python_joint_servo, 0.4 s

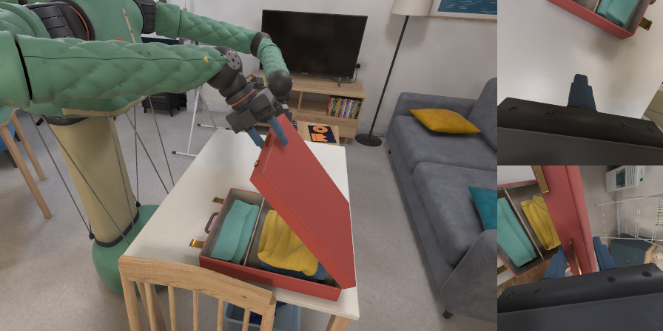R joints 107 68 -112 124 57 -63 -24, 754 -351 339, 61 0 -79, 79 -1 61, 42. L joints 75 30 -88 106 81 -71 -6, 713 -57 171, 0 -31 -95, -99 -16 5, 0. Torso joints 751. Base. Camera 815 -924 668, -17 81 -57, 97 23 3
right.servo_j([1.875, 1.182, -1.947, 2.165, 1.002, -1.095, -0.411])
right.gripper.move(0.042)
left.servo_j([1.311, 0.530, -1.529, 1.842, 1.407, -1.231, -0.103])
left.gripper.move(0.000)
torso.move(0.751)
base.move(0.000, 0.000, 0.000)

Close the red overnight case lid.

right.servo_j([1.861, 1.199, -1.950, 2.191, 0.954, -1.089, -0.386])
right.gripper.move(0.056)
left.servo_j([1.311, 0.530, -1.529, 1.843, 1.407, -1.231, -0.102])
